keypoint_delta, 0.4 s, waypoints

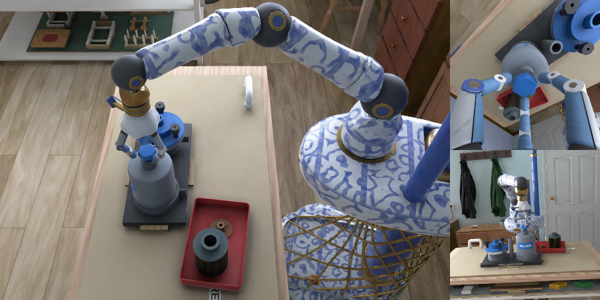R -196 831 660, -1 100 0, 92 1 39, 52, tips 0 -34 146, 29 17 146, -29 16 146. Base. Camera 1874, 0 78 62, 100 0 0

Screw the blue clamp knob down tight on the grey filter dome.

R500501499509500504493499495t500504500i496497500m504498500
